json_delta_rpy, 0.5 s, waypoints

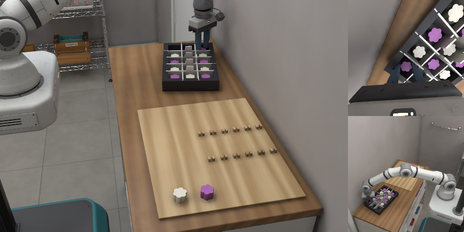R 704 305 49, 0 0 -100, -83 -56 0, 33. Base. Camera 325 -1080 723, 15 80 -57, 98 -19 -1

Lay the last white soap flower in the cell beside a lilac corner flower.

{"arm": {"position": {"x": -0.3, "y": -0.1, "z": 3.3}, "grip": 0.25}, "base": {"forward": 0.2, "left": 0.0, "turn_left": 0.0}}
